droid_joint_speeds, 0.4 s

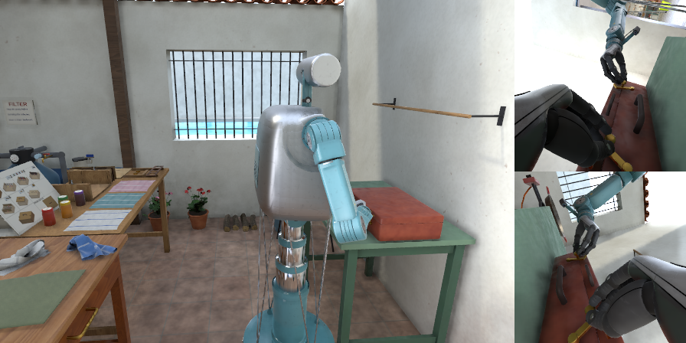R joints 16 24 -64 96 -128 1 119, 361 72 95, 60 46 -66, 0 82 57, 3, tips 15 38 123, 21 59 125, 4 54 125. L joints 60 66 -125 79 -141 -63 165, 363 311 94, 60 -46 -65, 1 82 -57, 5, tips 14 -36 123, 21 -59 126, 4 -53 124. Torso joints 400. Base. Camera -255 -1202 682, 8 96 -27, 100 -8 0

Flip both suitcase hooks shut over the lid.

[-0.01, 0.00, 0.01, 0.01, 0.00, 0.01, 0.00, 1.00, 0.002, 0.004, 0.001, 0.000, 0.000, 0.000, 0.000, 0.000, 0.000, 0.00, 0.00, 0.00, 0.01, 0.00, 0.00, 0.00, 1.00, 0.000, 0.000, 0.000, 0.000, 0.000, 0.000, 0.000, 0.000, 0.000, 0.000, 0.000, 0.000, 0.000]
